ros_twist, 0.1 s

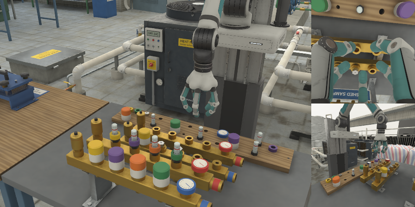R 599 56 198, 0 0 -100, 75 67 0, 53, tips 0 -35 146, 33 -11 147, 20 28 147, -21 28 146, -33 -10 146. Base. Camera 1520 390 712, -78 -43 -45, -49 87 0

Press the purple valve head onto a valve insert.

twist: {linear: {x: -0.136, y: 0.160, z: -0.088}, angular: {x: -0.01, y: 0.05, z: -0.11}}
gripper: {position: 0.053}
thumb: {thumb_x: 0.000, thumb_y: 0.000, thumb_z: 0.000}
index: {index_x: 0.000, index_y: 0.000, index_z: 0.000}
middle: {middle_x: 0.000, middle_y: 0.000, middle_z: 0.000}
ring: {ring_x: 0.000, ring_y: 0.000, ring_z: 0.000}
little: {little_x: 0.000, little_y: 0.000, little_z: 0.000}
cmd_vel: {linear: {x: 0.000, y: 0.000}, angular: {z: 0.00}}
